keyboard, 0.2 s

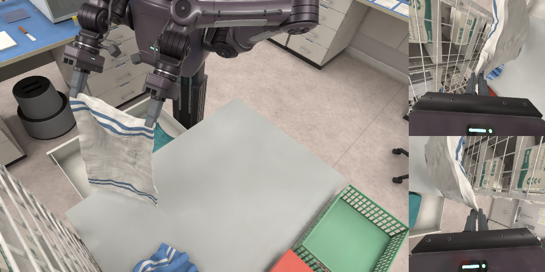R -322 527 537, -27 71 -65, -27 -70 -65, 5. L -104 528 444, -28 70 -65, 27 71 65, 5. Base. Camera 1816, 5 79 61, 100 -7 0

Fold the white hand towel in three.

R> w1 z2 L> w1
